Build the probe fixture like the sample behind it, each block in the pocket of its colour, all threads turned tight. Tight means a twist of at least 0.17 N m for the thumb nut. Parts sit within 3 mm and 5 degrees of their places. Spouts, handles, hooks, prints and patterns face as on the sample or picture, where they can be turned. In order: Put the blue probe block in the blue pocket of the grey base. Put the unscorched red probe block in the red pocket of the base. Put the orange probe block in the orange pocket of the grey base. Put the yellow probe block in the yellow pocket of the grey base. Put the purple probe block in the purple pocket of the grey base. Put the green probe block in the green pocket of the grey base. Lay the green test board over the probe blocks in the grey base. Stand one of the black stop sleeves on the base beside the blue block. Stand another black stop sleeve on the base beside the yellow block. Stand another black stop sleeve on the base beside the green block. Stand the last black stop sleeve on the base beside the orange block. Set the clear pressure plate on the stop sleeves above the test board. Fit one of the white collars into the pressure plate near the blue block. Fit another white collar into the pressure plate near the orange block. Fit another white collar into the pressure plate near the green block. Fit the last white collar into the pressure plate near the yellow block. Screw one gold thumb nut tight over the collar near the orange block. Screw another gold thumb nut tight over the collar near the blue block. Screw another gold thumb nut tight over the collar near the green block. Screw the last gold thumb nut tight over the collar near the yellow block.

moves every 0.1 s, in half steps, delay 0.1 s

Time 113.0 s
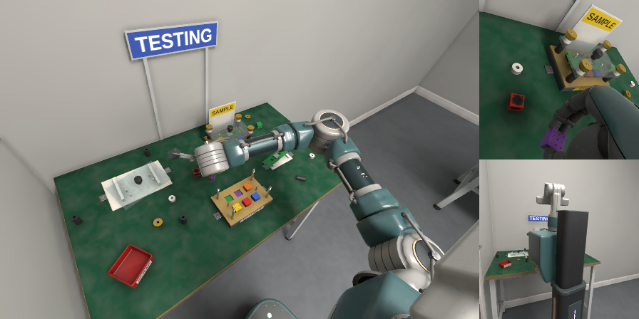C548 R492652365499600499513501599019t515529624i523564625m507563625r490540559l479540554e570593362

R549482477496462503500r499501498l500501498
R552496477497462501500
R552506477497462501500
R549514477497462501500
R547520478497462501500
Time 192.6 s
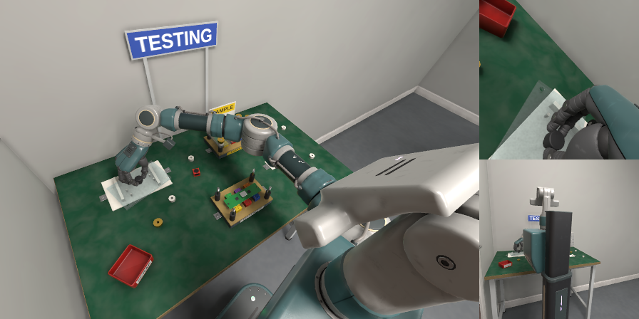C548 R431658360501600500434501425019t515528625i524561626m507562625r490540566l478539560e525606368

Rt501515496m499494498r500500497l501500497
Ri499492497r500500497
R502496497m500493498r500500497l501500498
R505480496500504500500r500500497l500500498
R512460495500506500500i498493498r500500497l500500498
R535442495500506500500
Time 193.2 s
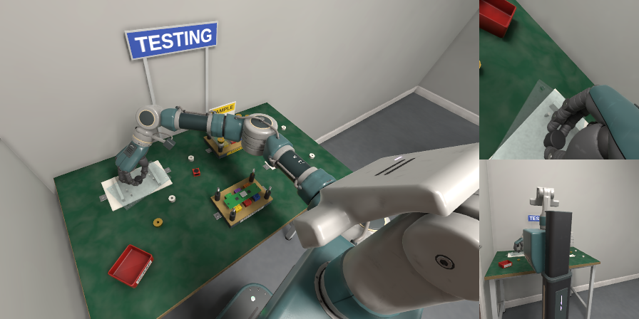C548 R432657360501600500433501425016t515530624i525560625m506562625r490540561l479539555e525606369

R562436491500506500500t502514496r500501497l500501498
R586438489500508500500e594460541
R600448485500508500500
R607460485500508500500r500501499l500501498
R610468484500506500500
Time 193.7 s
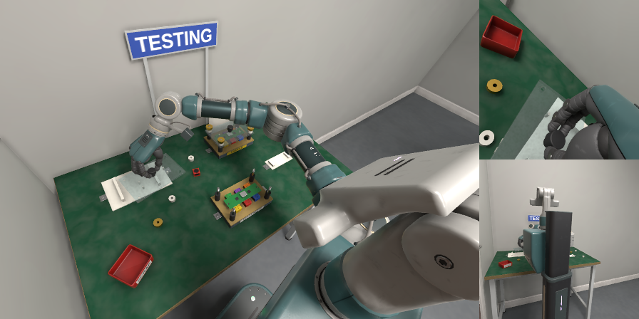C548 R448643359500600500429500430017t515530624i524561625m506562625r490541557l478540553e544597377

R612474485500506500500e612486517
R614478486498506499500t501514496r499501499
R614482484499506497500
R614482484499506497500
R614480486500506500500
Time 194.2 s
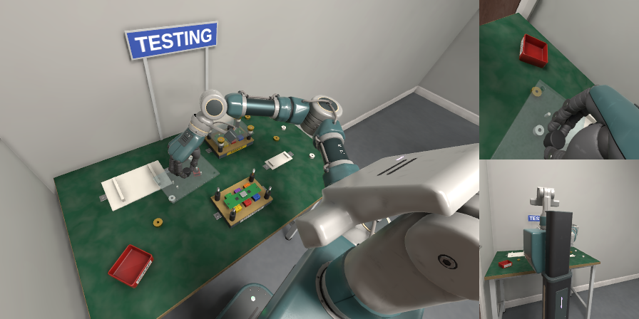C548 R476637355500600500425500434017t515530624i524561625m506562625r490542556l478541551e573595381

R615482487500508500500
R615486487499508497500e621504469
R612490485499506497500e614504461
R605498485498506499500
R595508487498506499500
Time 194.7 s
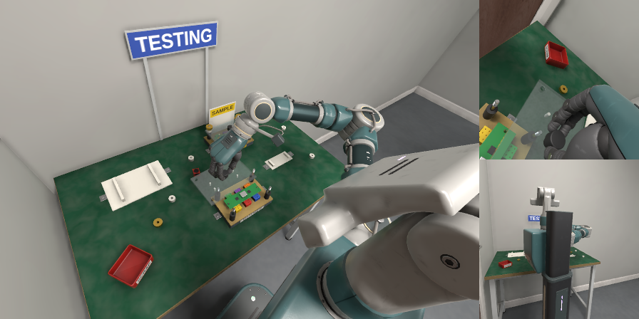C548 R505633352500600500421500439016t515530624i524561625m506562625r490542556l478541551e602595375

R567520492499506497500
R536530493501504498500
R512524495
hold
hold
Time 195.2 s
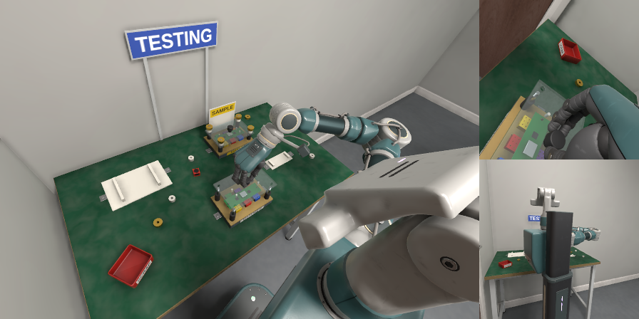C548 R520638350500600499418500442016t515530624i524561625m506562625r490542556l478541551e618599366

R501498498
hold
R499500497
R497506496500502500500
R497510496502502501500
R500510496502502501500
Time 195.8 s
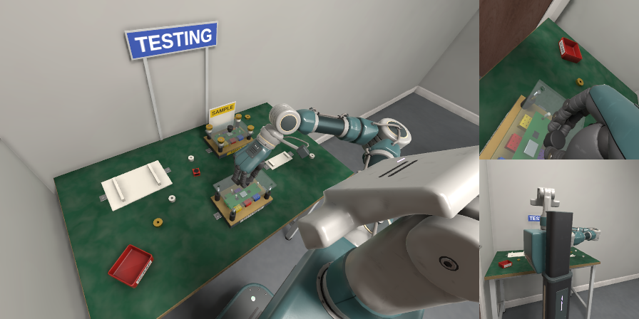C548 R520639350500600500418500443016t515530624i524561625m506562625r490542556l478541551e618599366

R500506496
R499506497
R498506499
R499508497
R499510497
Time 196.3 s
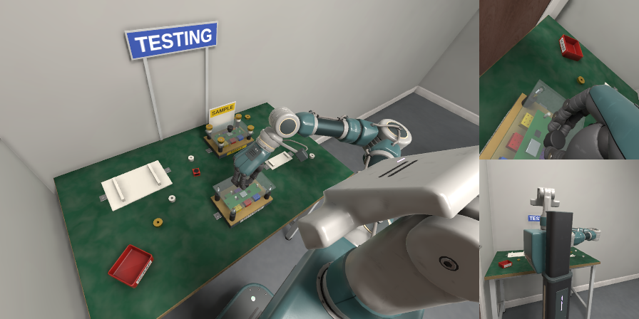C548 R520641350500600500418500443016t515530624i524561625m506562625r490542556l478541551e618600366

R500510496
R499510497
R501510498
R501510498
R499510497
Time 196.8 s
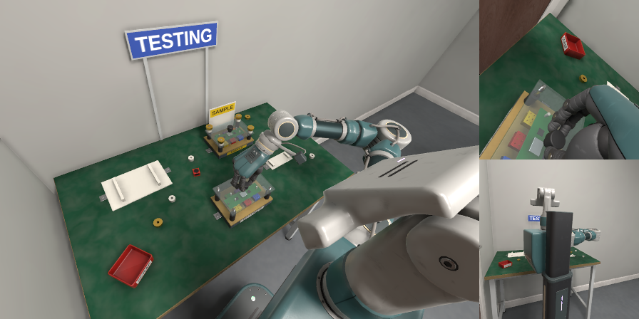C548 R520644350500600500418500443016t515530624i524561625m506562625r490542556l478541551e618600366

R499510497
R499510497
R499510497
R500510496
R500510496
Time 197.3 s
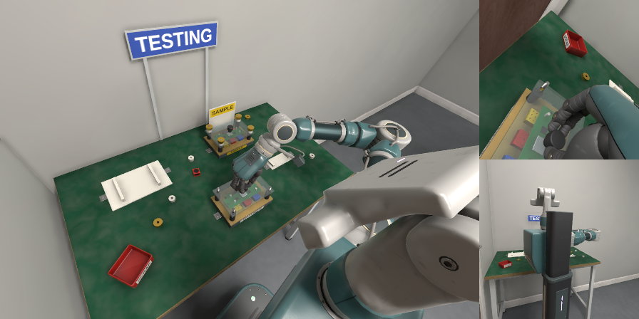C548 R520647350500600500418500443016t515530624i524561625m506562625r490542556l478541551e619601366

hold
hold
hold
Rt500510498i499495499m500495498r500501500
R500500500500498500500t500503499i500499499m500498499r500501500
Rt500499500i500501500m500501500r500499500
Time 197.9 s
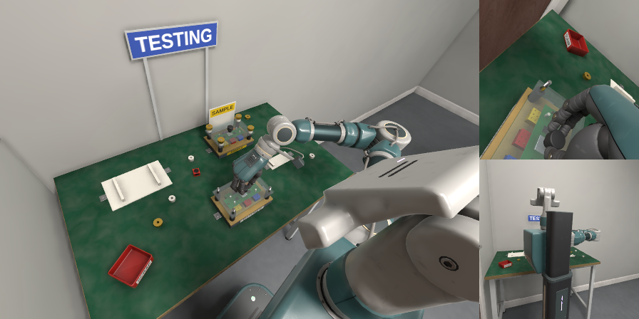C548 R520648350500600500418500443017t515530624i524561626m506562626r490543556l478541551e619601366

R499498497t500499500i500501500m500502500r500499500
Rt500498500i500502500m500502500
R499492497t500498500i500502500m500502500
R501474498t500494500i500508500m500506500r500500502l500499501
R501454498t500494500i500509500m500508500r500500504l500499503
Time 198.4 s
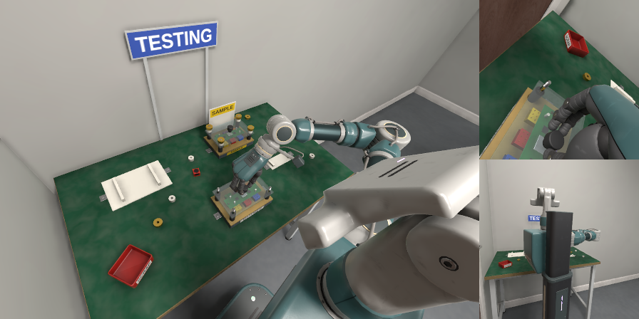C548 R520647350500600500418500443023t515526624i524564626m506565626r490542556l478541551e618601366

R500440496t500496500r500499503
R500444496r500499506l501499505
R499462497
Rr500500504l500500503
Rr500500502l500500502
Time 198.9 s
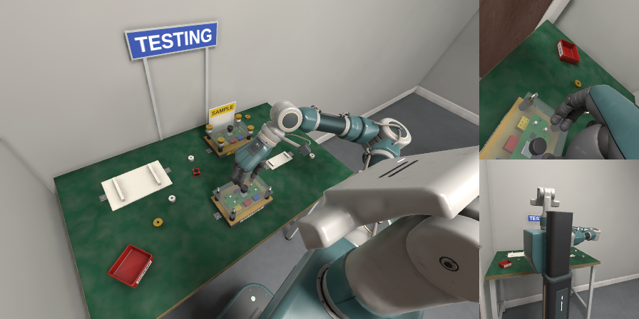C548 R520636350500600500418500443036t515522624i524572626m506572626r490540564l478539557e618599367

Rr500500502
Rl501500501
Rl501500501 B500498500
B498493500
B496484500
B493474500
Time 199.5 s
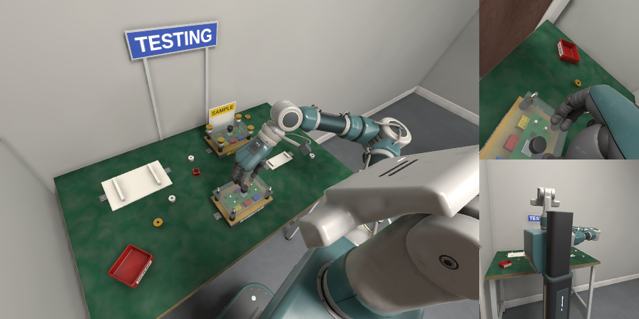C548 R520636350500600500418500443036t515521624i524572626m506572626r490541566l479539559e618599367

B491466500
B489459500
B488454500
B487450500
B487448500
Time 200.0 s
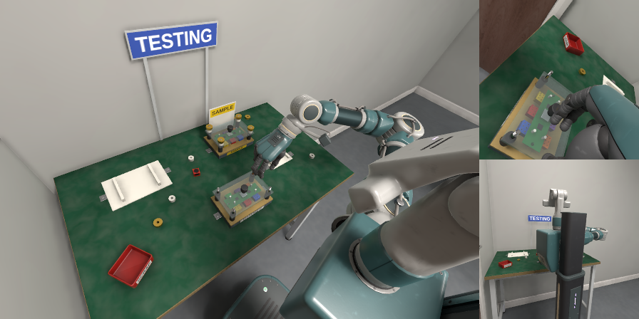C548 R538636361500600500418500443036t515521624i524572626m506572626r490541566l479539559e634599376

B487447500
B486447500
B486449500
B487452500
B489457500
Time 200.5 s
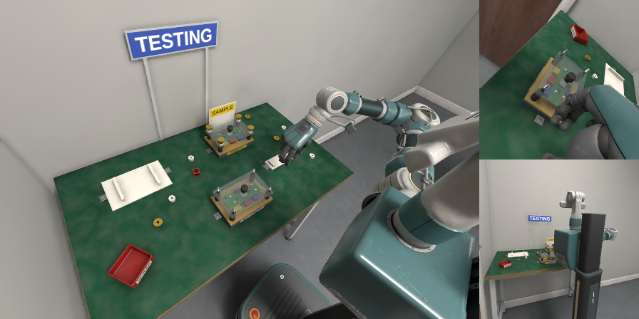C548 R561636376500600500418500443036t515521624i524572626m506572626r490541566l479539559e657599391

B491463500
B493470500
B494478500
B496487500
hold
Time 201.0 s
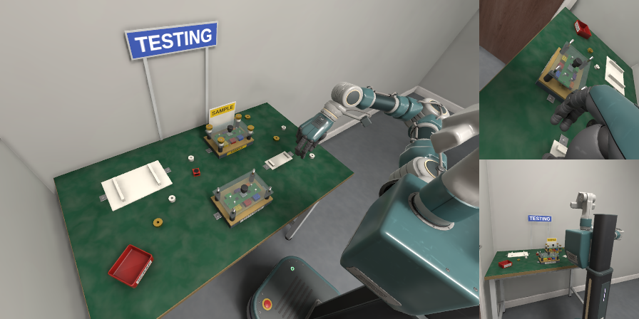C548 R575636384500600500418500443036t515521624i524572626m506572626r490541566l479539559e672599401

hold
hold
hold
hold
hold
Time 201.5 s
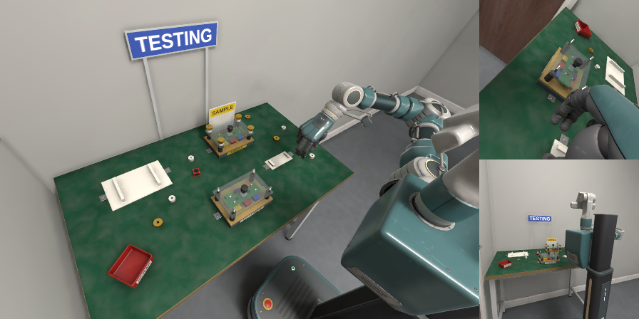C548 R575636384500600500418500443036t515521624i524572626m506572626r490541566l479539559e673599401

hold
hold
R509496508500498500500t500501500i500499500m500499500
R521494521
R538506539500498500500
R549524552500496500500
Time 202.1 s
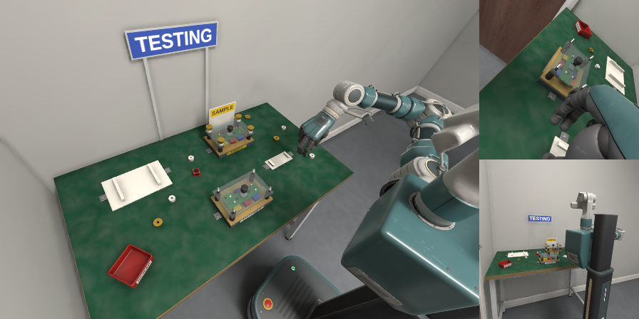C548 R577635386500600500419500442035t515522624i524572626m506572626r490541566l479539559e675600400

R558542565
R562554569501496498500
R561566566501496498500
R555574558
R544580548500498500500
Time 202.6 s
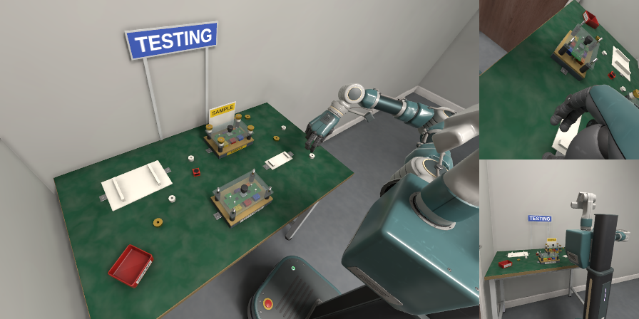C548 R590644401500600500420500440034t515522624i524571626m506572626r490541566l479539559e684602393

R532580536501496498500
R521570521
R508552507
R500528500
R499510497
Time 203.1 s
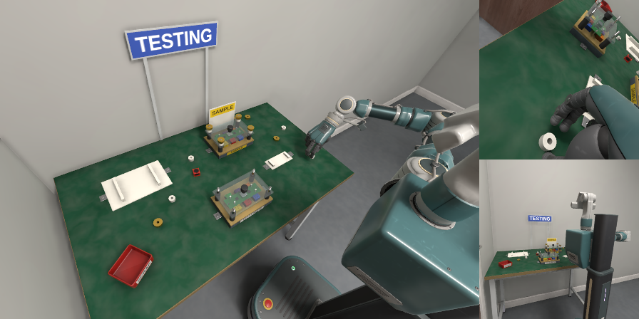C548 R599663411501600499422500438034t515522624i524571626m506571626r490541566l479539559e685602391

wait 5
R499498497
hold
hold
R499504497t500505500i500494500m500494500
R499508497
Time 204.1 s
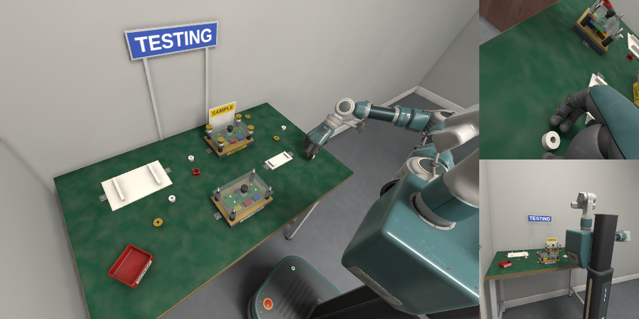C548 R599666411501600500422500438034t515522624i524571626m506571626r490541566l479539559e685602392

R501508498t500505500i500494500m500494500
R501504498t500504500i500494500m500494500
Rt500504500i500494500m500494500
R500500496500498500500t500504500i500494500m500494500
Rt500504500i499493500m500494500
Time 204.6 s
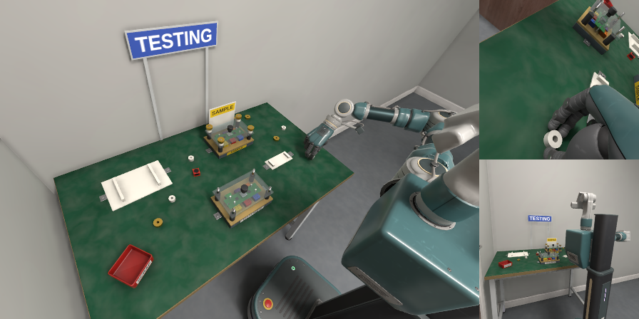C548 R599667411501600499422500438018t515529624i524563626m506562626r490541566l479539559e685602392

Rt500502499i499497499m500498499
Rt501509498i499495498m500497498r500500499
Rt502516495i499493497m500494496r500500497l500500497
Rt502519494i498491497m500493496
R499496497r500500497
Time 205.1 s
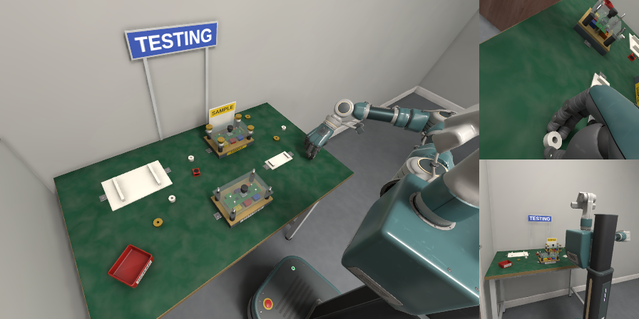C548 R599667411500600499422500437014t515530624i524560626m506559625r490541565l479539558e685602392

R497482494i498489497m499492497r500500497l501501498
R490466490m499491497l501501498
R474452472i498489496r500500497l501501498
R458446456l500500498
R443448438r500501497l500500498
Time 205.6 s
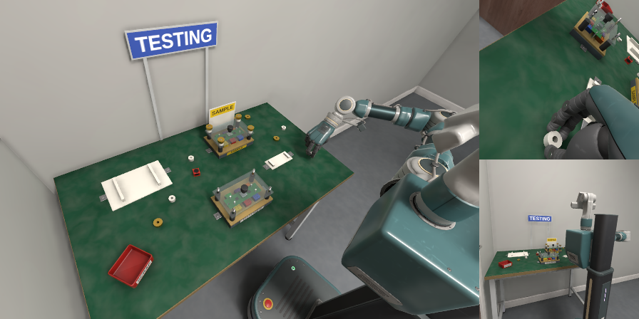C548 R597662409501600499422500437013t515531624i524559626m506558625r490540560l479541554e685602392

R433452431
R429458426r500501498l500501498
R427464425
R427470422
R427472422t501517494r500501499
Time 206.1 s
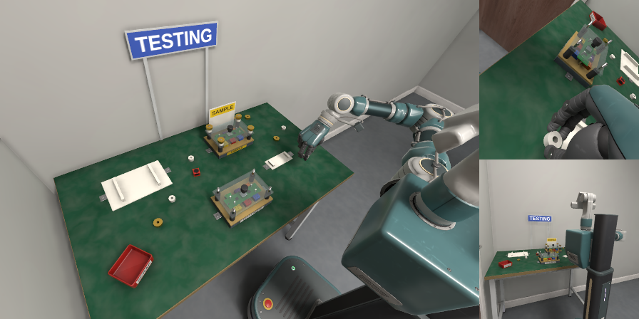C548 R581650392501600500422501437013t515531624i524559626m506558625r490541557l478541551e677602399

R426474419
R426474419499500502500
R425474421
R427474422
R427476422
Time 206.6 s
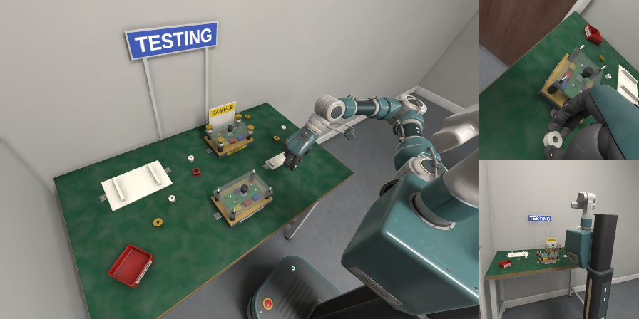C548 R562644373501600500422501437013t515531624i524559626m506558625r490542556l478541551e656602410

R427480422e399442521
R433486428
R443492438
R461508455t500517495r499501499
R476518473
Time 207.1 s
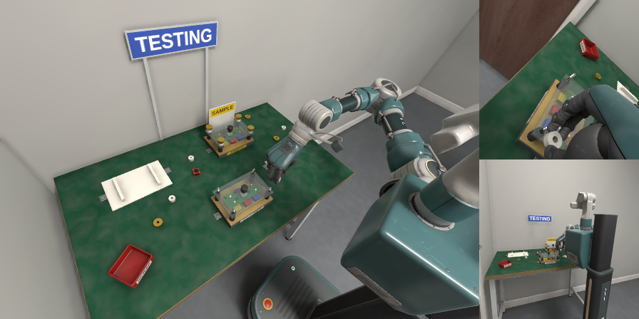C548 R544640355501600500422501437013t515531624i524559626m506558625r490542556l478541551e630593415

R491516488
hold
hold
hold
hold
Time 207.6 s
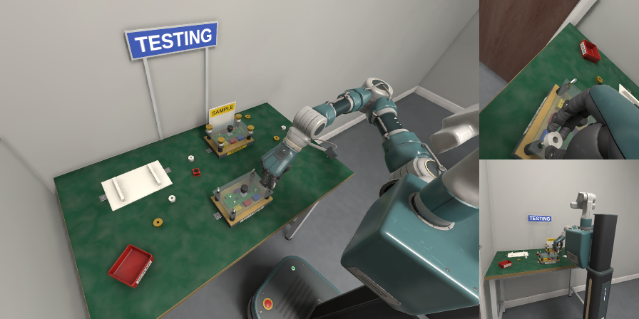C548 R541642352501600500422500437013t514531624i524559626m506558625r490543556l478542551e625593415

hold
hold
hold
R502502497
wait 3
R497500498
R495500497
R495504497
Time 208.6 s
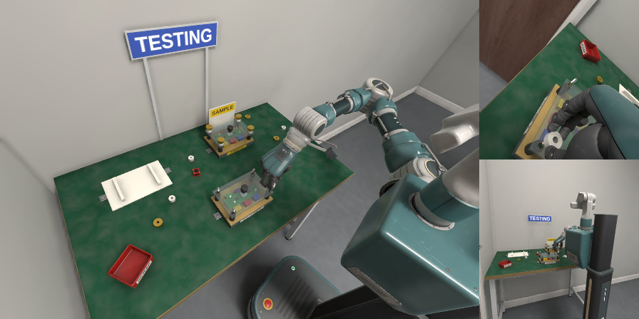C548 R541643352501600500422500437013t514531624i524559626m506558625r490543556l478542551e625594415

R497506496
R499508497
R500506496
R502508497
R502508497
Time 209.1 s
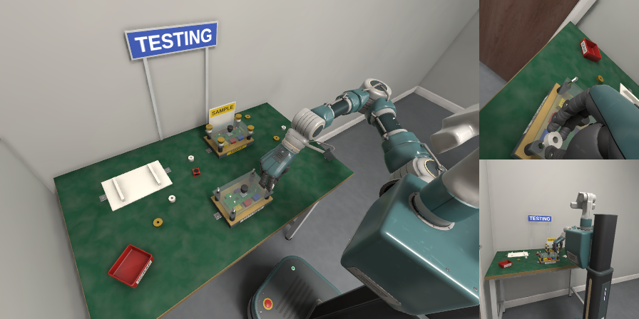C548 R541644352501600500422500437013t514531624i524559626m506558625r490543556l478542551e625594415

R501508498
R499508497
R499510497
R499510497
R499510497
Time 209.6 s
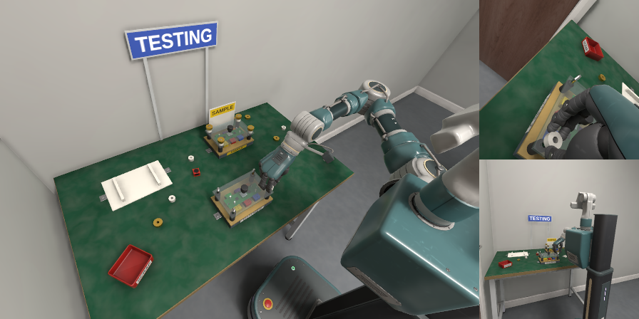C548 R541647352501600500422500437013t514531624i524559626m506558625r490543556l478542551e625596416

R499510497
R499510497
R499510497
R499510497
R499510497e504496500
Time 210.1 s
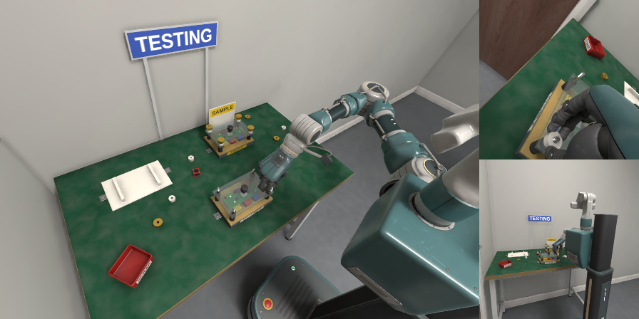C548 R541649352501600500422500437013t514531624i524559626m506558625r490543556l478542551e624597416

R499508497e502498501
hold
hold
hold
hold
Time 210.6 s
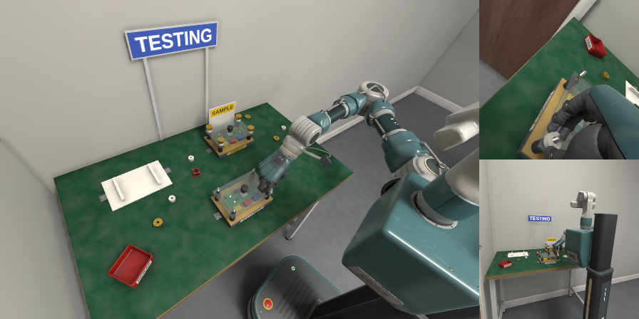C548 R541651352501600500422500437013t514531624i524559626m506558625r490543556l478542551e624597416

R499498497500498500500t501514496i499493498m500495498
Rt500505499i500498499m500498499
R499500497500498500500t500499500i500501500m500501500
Rt500499500m500501500
Rt500499500i499502500m500502500
R501498498t500498500i500502500m500502500
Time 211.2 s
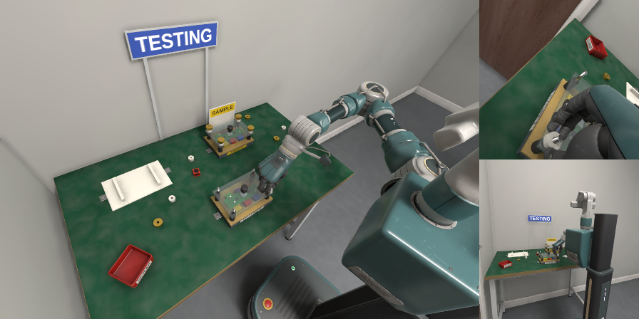C548 R541651352501600499423500436017t514528625i524560626m506559626r490543556l478542551e624597416

Rt500495500i500507500m500507500r500499501l500499501
R501494498t500492500i500510500m500511500r500499502l501498503
R500474496t500495500r500498506l501498505
R502454501t501499500i500504500r500499504l500499503
R509450521500506500500l500500502
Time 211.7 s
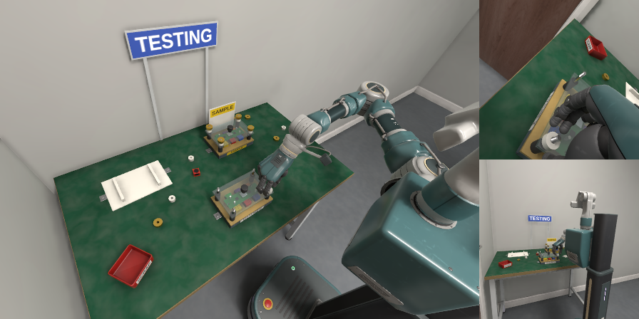C548 R541649352501600499423500436034t514522625i524570626m506570626r490541559l479540554e624596416

R516462548500512500500r500498503l500500502
R526480576500514500500
R531494596501514498500r500499503
R533504605501516498500l501500502e585512488
R534510606500516500500e580510483
